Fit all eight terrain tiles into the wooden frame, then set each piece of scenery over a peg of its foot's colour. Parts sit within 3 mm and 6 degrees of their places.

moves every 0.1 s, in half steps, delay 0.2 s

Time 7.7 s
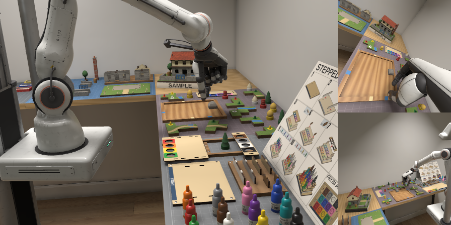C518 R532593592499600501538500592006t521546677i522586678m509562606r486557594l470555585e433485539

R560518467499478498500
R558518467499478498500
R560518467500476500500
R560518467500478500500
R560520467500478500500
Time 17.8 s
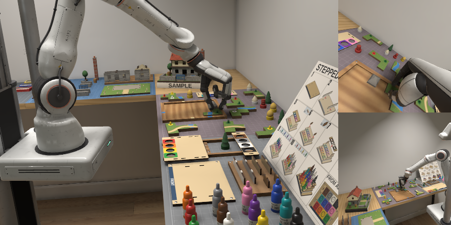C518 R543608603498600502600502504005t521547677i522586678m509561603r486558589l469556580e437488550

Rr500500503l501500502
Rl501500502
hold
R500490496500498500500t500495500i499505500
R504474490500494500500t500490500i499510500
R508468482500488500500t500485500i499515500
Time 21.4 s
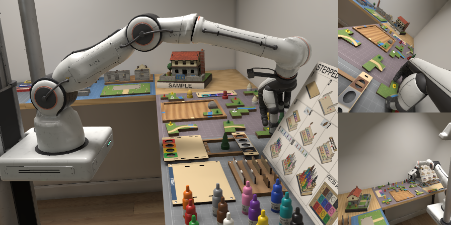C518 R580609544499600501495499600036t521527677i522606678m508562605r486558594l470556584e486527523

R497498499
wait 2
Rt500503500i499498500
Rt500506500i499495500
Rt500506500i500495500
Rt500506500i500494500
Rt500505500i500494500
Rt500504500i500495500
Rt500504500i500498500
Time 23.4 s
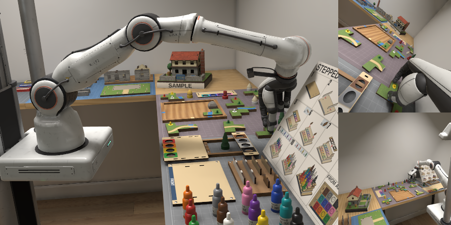C518 R580609544499600500495500600014t521545677i522599678m508561605r486558594l470556584e486526523

Ri499501500
Rt500503500i499502501
Rt500505499
Rt500505499i500501500
hold
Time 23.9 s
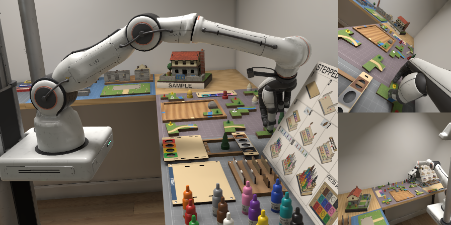C518 R580609544500600500495500600009t521551677i522600678m508561605r486558594l470556584e486526523

Rt500503500
hold
Rt500503500
Rt500503500
Rt500501500
Rt500502499i500496500m500500499r500500499
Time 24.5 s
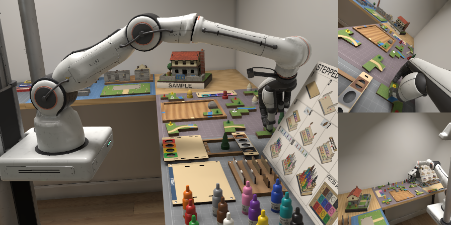C518 R580609544499600500495500600003t522557677i522601678m508562605r486558594l470556584e486527523

Rt500506498i500492499m501500496r500500496l500500497
Rt501507497i501491498m501500495l501500496
Rt500503499i500496499m500500495r500500496
Rt500502500i500498500m500500495r500500496l501501496
Rt499492502i499505501m499500504r500500503l500500503
Rt499497502i499500501m500500507r500500505l500499505
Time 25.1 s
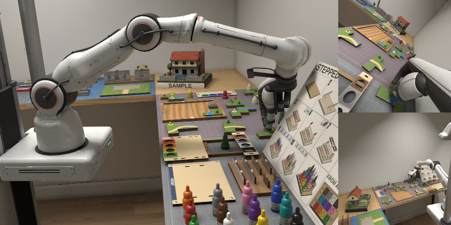C518 R580609544499600500495499600000t522564674i522593676m509561600r486557590l470556581e486527523

Ri499499501
Ri500497501m500501503
Ri500495500
Rt500501499i500498499
Rt501505498i501494498m500500497r500500497l500501498
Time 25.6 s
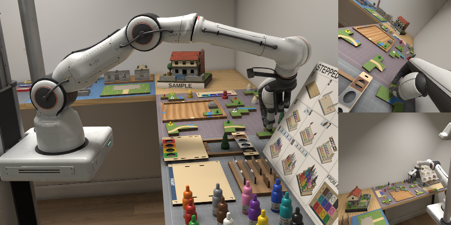C518 R580609544499600501495499600000t521560677i522594678m509561605r486557594l470555585e486526523

Rt501506498i501494498m500499495r500500496l501500496
Rt500506498i500495499m500500495r500500496l501500496
Rt500504499i500496500m500500495r499500496l501501496
Rt499494502i499503502m500501504r499500503l500500503
Ri499501501
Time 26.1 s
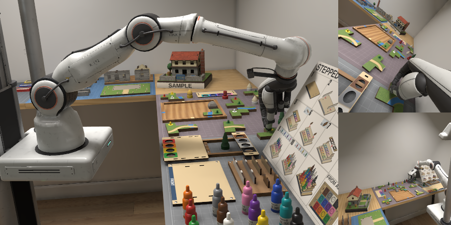C518 R580609544499600501495499600000t522565675i523587676m509561601r486557591l470556581e486527523

Ri500499501
Ri500497501
Ri500496500
Ri500494500
Ri500493500
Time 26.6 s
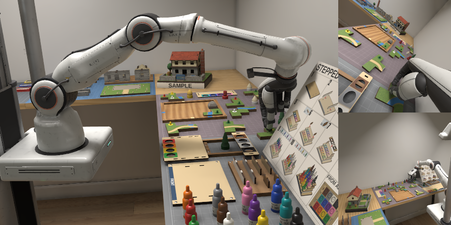C518 R580609544500600501495499600000t521560677i522587678m509562605r486557593l470555584e486527523

Ri501494500
Ri501493499
Ri501493499
Rt500496500i500498500
Rt500484501i499511501
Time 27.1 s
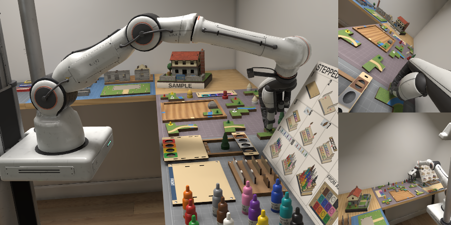C518 R580609544499600501495499600000t521560677i523579679m509562605r486557593l470555584e486527523

Rt500471501i498524500
Rt501474500i499523500
Rt500478499i499524499
Rt500486498i499512499
Rt500489498i500505499
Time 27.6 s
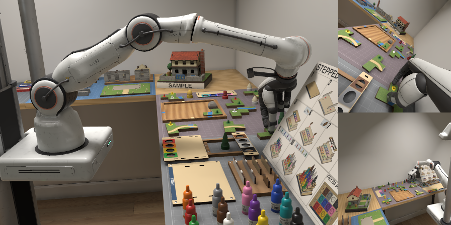C518 R580609544499600501495499600023t521535678i522596679m509562605r486557593l470555584e486527523

Rt500496499i500499500
Rt500503500
Rt500506501
hold
hold
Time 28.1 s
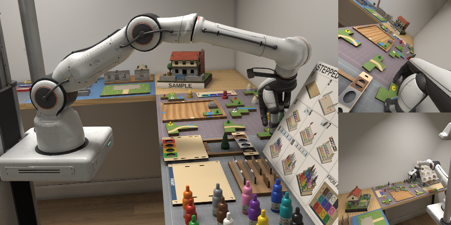C518 R580609544499600500495500600041t521522676i522606678m509562605r486557593l470555584e486527523

hold
hold
R497492499
R497488499
R499490498
hold
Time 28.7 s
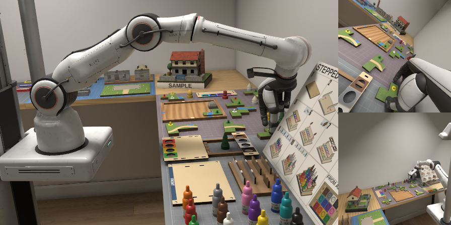C518 R580608544499600501495499600036t521527676i522606678m509562605r486557593l470555584e486526523

hold
R498498501
hold
hold
R497482499
R497468499
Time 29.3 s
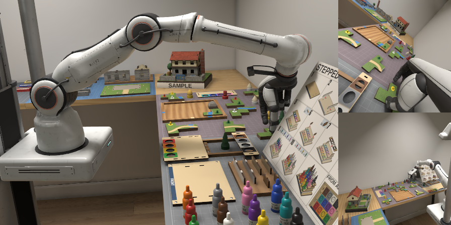C518 R580607544500600501495499600036t521527676i522606678m509562605r486557593l470555584e486526523

R497484499
R497512499
R497516499
R497504499
R497498499
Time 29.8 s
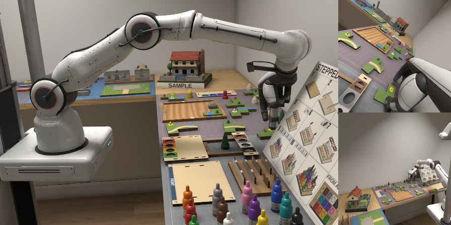C518 R580605544500600500495499600036t521527676i522606678m509562605r486557594l470555584e486526523

hold
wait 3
R499500498500496500500
R500502494500492500500
R501504493500490500500
R500504494500492500500
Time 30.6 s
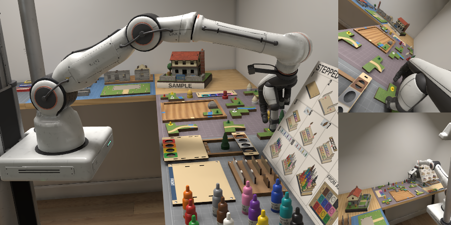C518 R580606543499600500493499600036t521527676i522606678m509562605r486557594l470555584e486527523

R498506496500494500500
R499506498
R498508501
R498510501
R497508499
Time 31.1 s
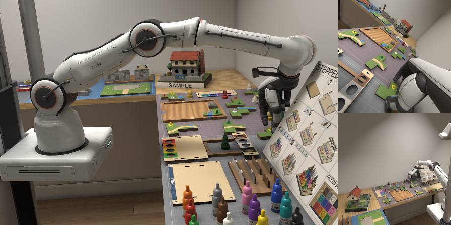C518 R581608542500600501488499599036t521527676i522606678m509562605r486557594l470555584e488531523

R497508499
R497498499
hold
hold
hold
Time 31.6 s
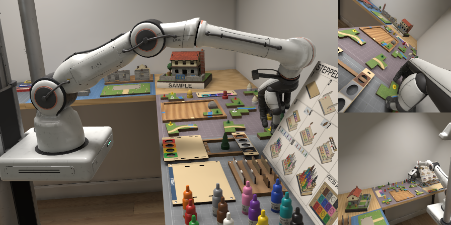C518 R580609542500600500488500599036t521527676i522606678m509562605r486557593l470555584e489531523

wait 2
R500498494501500502500
R501496491
hold
R497496499
R497498499
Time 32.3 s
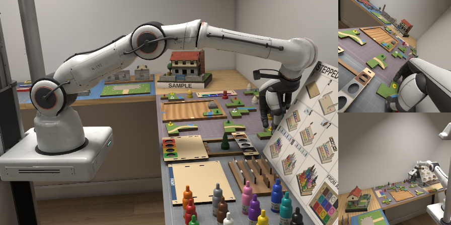C518 R581609541499600501488499599036t521527676i522606678m509562605r486557594l470555584e489533522

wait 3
Rt500505500i500495500
hold
Ri500495500
Rt500504500i499495500
Ri499495500
Rt501503500i500495500
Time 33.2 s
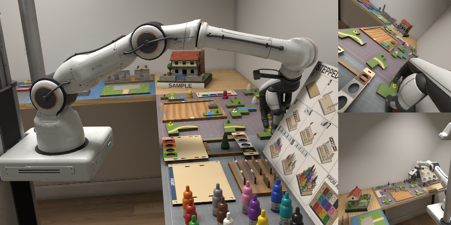C518 R581609541499600501488499599029t521531676i522602678m509562605r486557594l470555584e489533522

Rt501502500i501496499
Rt501506499i501493498m500500497r500500497l500501497
Rt500508499i501491498m500499495r500500496l501501496
Rr500500496
Rm500500495r500500496l501501496
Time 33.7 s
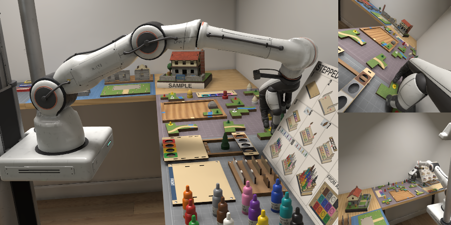C518 R581609541499600501488499599028t521532677i522599678m509562604r486557592l469556583e489533522

Rt501509498m500500496r500501496
Rm500500496r500501496l501501497
Rm500500496r500501496l500501497
Rm500500496r500501496l500501497
R497484499m500500496r500501496l500501497
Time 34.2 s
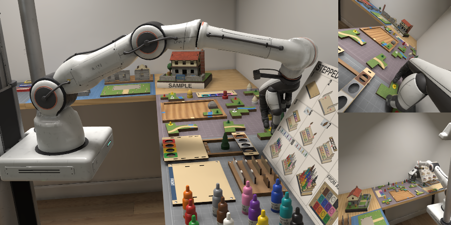C518 R581609541499600501488499599028t521532677i522599678m509562597r486558586l470557578e489533522

R498460501500502500500m500500496r500501496l500501497
R490446513500510500500
R477450533500522500500m500502498r499502498
R468458548500530500500
R463472558499536498500
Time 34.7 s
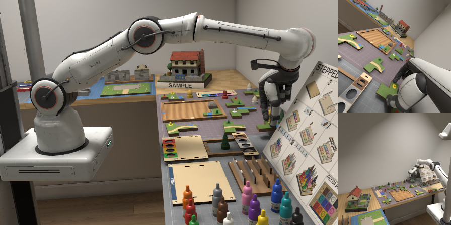C518 R580601543498600501493499600028t521532677i521599678m509562590r486559580l469559573e487529523

R459490564499540498500
R454498573500546500500
R448498580502552499500
R445496587501556497500
R443496588501558497500
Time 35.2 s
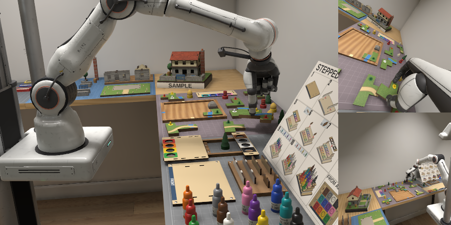C518 R569597561497600500532500595029t521532677i521599678m509564590r485560580l469559573e469504530

R445498587501556497500
R451498576501548497500
R462498561499538498500
R466498553500534500500
R467498550500532500500
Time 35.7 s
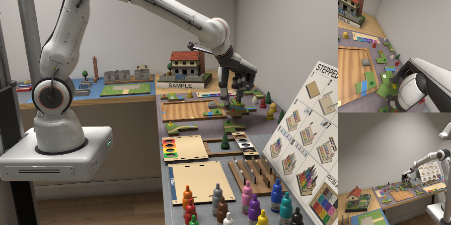C518 R555597584498600502574500567029t522532677i521599678m509564590r485560580l469559573e445489539

R472496546500528500500
R476496540500524500500
R476496536502522499500
R476498536502522499500
R477498538500524500500
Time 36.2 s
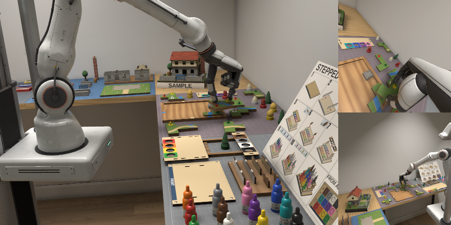C518 R548597596498600502590501545029t522532677i521599678m509564590r485560580l469559573e436486543

R475498539500526500500
R473498539500526500500
R475498539500526500500
R476498540500526500500
R480510534500522500500
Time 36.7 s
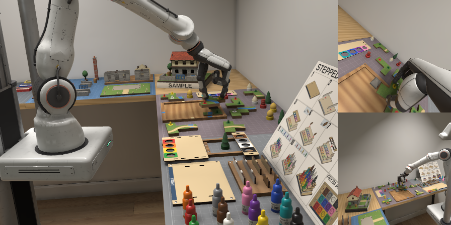C518 R541597607499600502597501522029t522532677i521599678m509564590r485560580l469559573e432486546

R484528524500516500500
R490532513500510500500
R495526504
R497512499
hold
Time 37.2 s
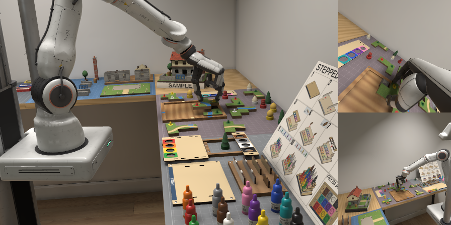C518 R537603614499600502600500506029t522532677i521599678m509564590r485560580l469559573e433487551

hold
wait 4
R497500499
R497504499497500499500
R497506499496498500500
R500508500
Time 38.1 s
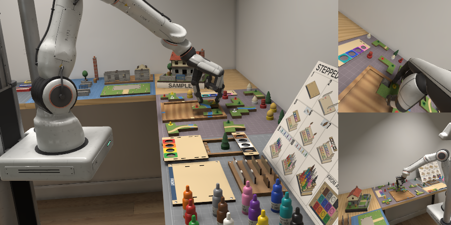C518 R537604614499600502600500507029t522532677i521599678m509564590r485560580l469559573e434487551

R499508498
R499508498
R499506498
R499504498
R500502500
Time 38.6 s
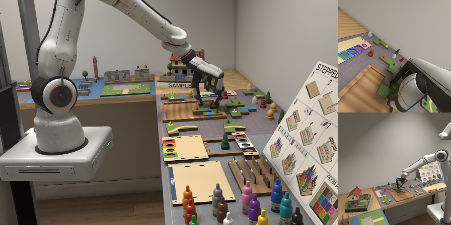C518 R537607614499600500600501508029t521532677i521599678m509564590r485560580l469559573e435488553

R502502499
R502502499
hold
hold
hold
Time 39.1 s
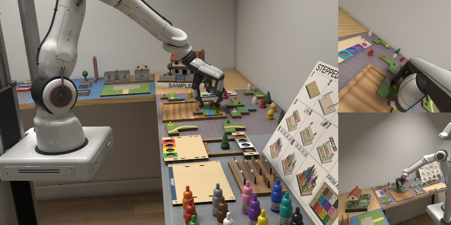C518 R537608614499600500600501507029t521531677i521599678m509564590r485560580l469559573e436488553

Rt501508498i501492498
Rt501505499i501496499m500499504r500499502l501499502
Rt501500500i500502500m500497510r500498509l501497508
Rt500497500i500505500m500499510r500498507l501497510
Ri500506500m499500509r500498510l501498508
Ri500504500m500500503r500499507l501499505
Rm500500503r500499504
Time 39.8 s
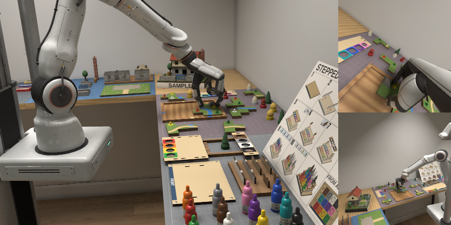C518 R537608614499600500600501508028t521531676i522600678m509561596r486558585l469557577e436488553

Rm500500503r500500502
Rm500500504
hold
R497496499
R497494499
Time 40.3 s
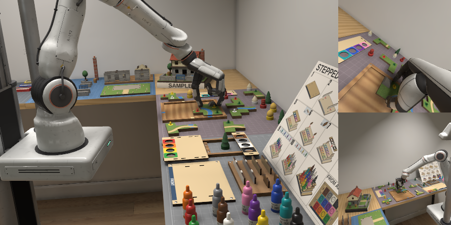C518 R537608614499600500600501508034t521528676i522605678m509562605r486557593l470555584e436488553

R499492498
R499494498
hold
hold
R498474496t500503500i500496500
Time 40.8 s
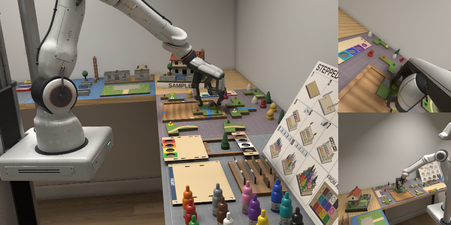C518 R537607614499600500600501508034t521528676i522605678m509561606r486557594l470555585e435488553

R501454487t500509500i500491500
R512460450500504500500t500511500i500488500
R521486414500506500500t500511500i500488500
R526498394500508500500t500510500i500490500
R527498392500508500500t500507500i500495500
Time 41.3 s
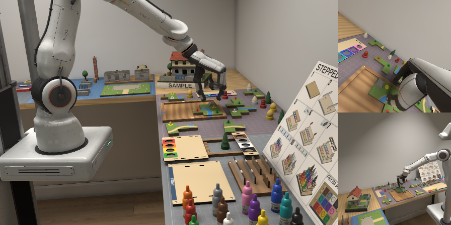C518 R539601607500600500600500506020t521537676i522595678m509561606r486557594l470555585e432486550

R527498393500508500500t500502500i500496500
R525498392500508500500t500498500i500499500
R526498394500510500500t500502499i501494499m500500498r500500499l500500499
R523504399497508499500t500501500i500499500m499500500r500500501l501500500
R516524433497506499500i500498499r500501500l501500500
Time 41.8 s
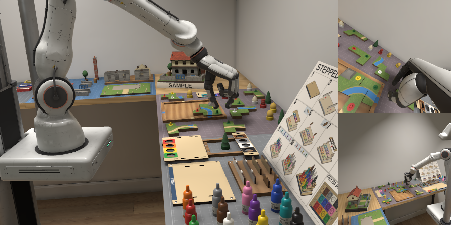C518 R546601581499600501600501499009t522544676i522587678m509561606r486557594l470555585e430485542

R507540465t500504499i500496499m500500498r500501498l500501498
R502540488t500499500i500501500m500501500r500500501l500500501
R500528496t500500501i500503501r500500501l500500501
R497512499i499504501m500500502
hold
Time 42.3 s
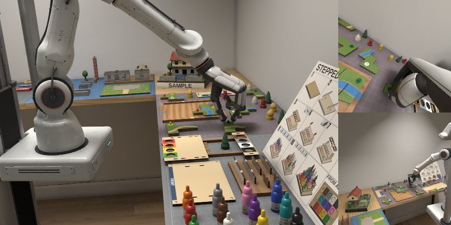C518 R550609565499600501600501495005t522546676i523584677m509562604r486557593l470556584e434486540

R497498499
hold
Rt500500499
Ri500501500
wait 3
Rt500501500i500498500
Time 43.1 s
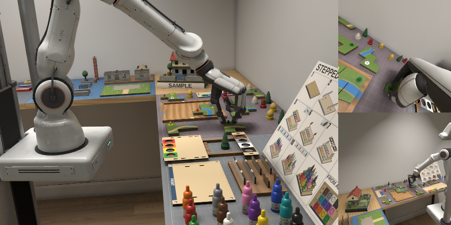C518 R550610565500600501600501495007t522546676i522586678m509562606r486557594l470555585e435486540

Rt500503500i501496500
hold
Rt500503501i501495500
Rt500503501i500495500
Rt500504500i500495500
Rt500506500i500494500
Rt500504499i500497499m500500499r500500499l500500499
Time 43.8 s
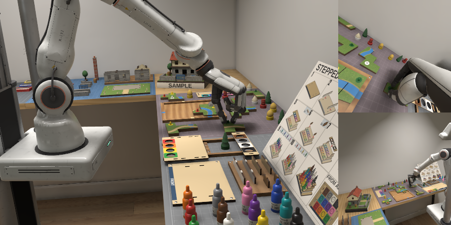C518 R550610565500600501600500495001t522549677i523581679m509562606r486557594l470555585e435486540

Rt500508497i501493497m500500496r500500496l501500497
Rm500499495l501501496
Rm500500495r500500496l501501496
Rm500500495r500500496l501501496
hold
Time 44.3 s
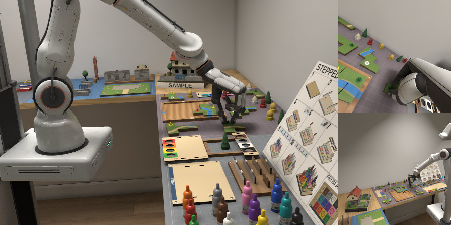C518 R550610565500600501600500495001t521549677i523581678m509561602r486557591l470556582e435486540

Rm500500496r500501496l500501497
Rm500500496r500501496l500501497
R497496499
R497472499500498500500m500500496r500501497l500501497
R494450502500494500500
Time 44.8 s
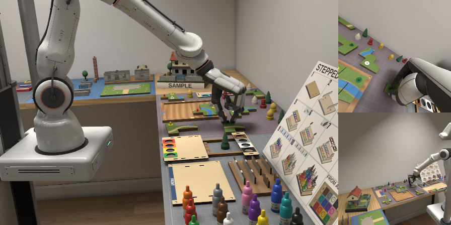C518 R550610565500600501600500495001t521549677i523581678m509562596r486558585l470558577e435486540

R486456508500484500500t501508498m500501497r499502498
R475478513501474502500
R472488516501468502500
R472488516502468499500
R472492516502468499500
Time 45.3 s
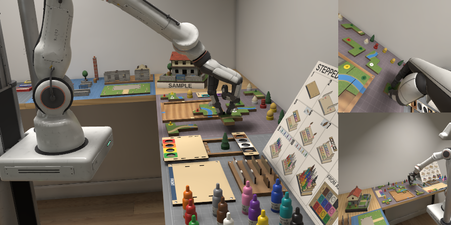C518 R546602568499600500600501509002t521549677i523581678m509563592r486560582l469559574e429484538

R472498516503468501500
R472500516501468502500
R470498517501468502500
R467498520503464501500
R463500522503460501500
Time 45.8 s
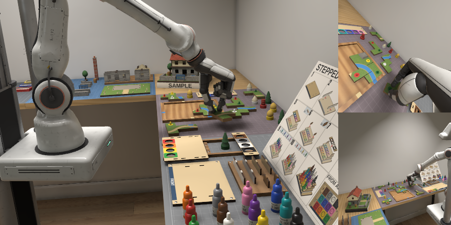C518 R540600572499600500593501537002t521549677i523581678m509563592r486560582l469559574e424483537

R463500522503456501500
R457498526503448503500
R448498532503440503500
R444498536503434503500
R442500537502432504500
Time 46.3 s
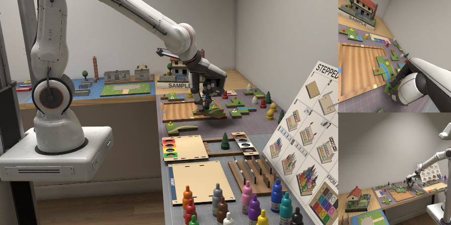C518 R530600578499600500571500571002t521549677i523581678m509563592r486560582l469559574e423483536

R441500535502434504500
R441500535502434504500
R450504531502442506500
R460512523500454506500
R475516513502472504500
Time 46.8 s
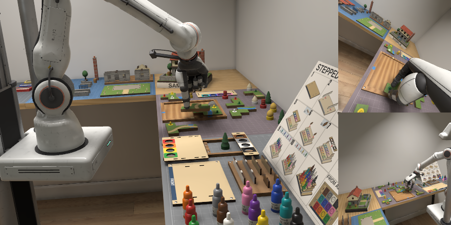C518 R513600590499600500510500599002t521549677i523581678m509563592r486560582l469559574e427484537

R489518505
R497514499
hold
hold
hold
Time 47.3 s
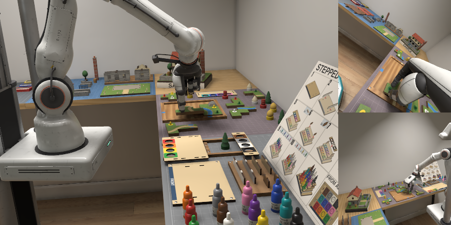C518 R509604592498600500493499600002t521549677i523581678m509563592r486560582l469559574e432485539

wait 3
R497498499498500501500
R496502502497502503500
R497506503499504503500
R497508503
R498508501
